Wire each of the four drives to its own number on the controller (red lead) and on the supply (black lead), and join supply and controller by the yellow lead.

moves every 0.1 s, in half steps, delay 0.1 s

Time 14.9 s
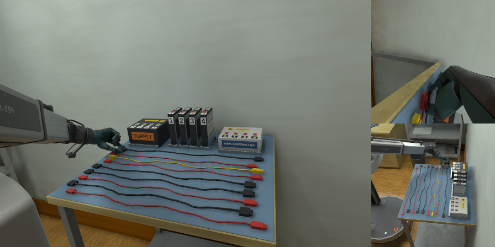C518 R423598465580560501499500600014t514524622i515571623m506537587r491531578l481532570e392555414

R502502501500500504500t502506500i500496500
R504502502501500507500t502506500
R504500502501500509500t502506500i500495500
R504500502499500506500t502506499i500495499
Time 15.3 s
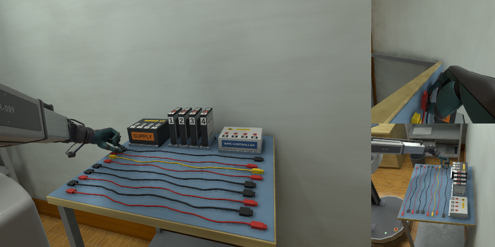C518 R423598465578562501499499600010t513527622i515568623m506537587r491531578l481532570e393554414

R504502502499500506500t502504500i500498500
R504498500499502513500t503506498i501496499r500500499l501500500
R506494496500504520500t503511497i501491499m500498496r500499496l501500497
R507494494502504527500t503511496i501489498l502499496
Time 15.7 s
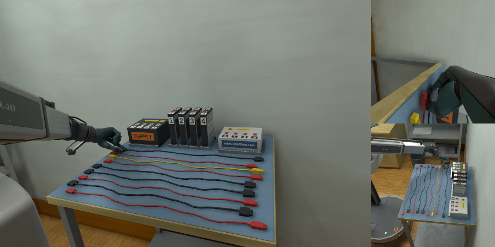C518 R424598465574568500499500600007t513529623i515566623m506537587r491531578l482532570e395552414

R507494494501504533500t502506498i501493499m500498496r500499496
R507494494501504538500t502505498i501494499m501498496r500499496l502499496
R507494494501504539500i501495499m501498496r500499496
R509494495501504539500m500499496r500499496l501500497
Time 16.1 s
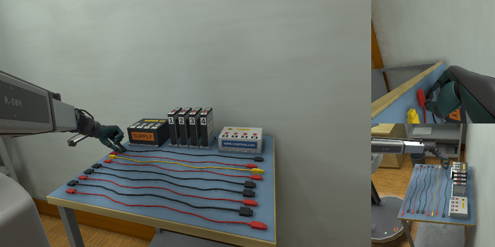C518 R424597463552585499503500600004t514530622i516565623m507534581r491530574l483531565e406543413

R509496495501502538500t500505499m500500497r500499496
R509498495503504538500
R509498495503504538500t501505499m500500498r500500497
R509498493501504538500
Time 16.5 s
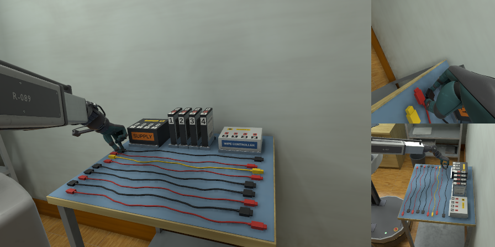C518 R424597462529596499506500600004t514530622i516565622m507533578r492529571l483531562e414540411

R509498493501504538500t502506498i500495499
R510498498503504538500
R509500499503504538500r500500498
R509502499503504538500t501505499
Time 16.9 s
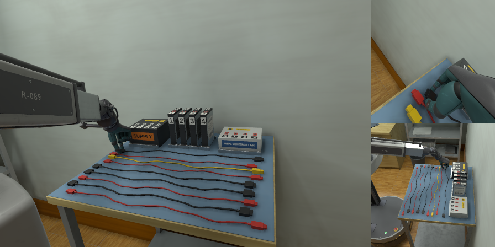C518 R425596461501600500509500600004t514530622i515565622m507533577r492529570l483531562e426539409

R509502499505504539500
R509500499505504539500
R509502499503504538500
R509502499505504539500
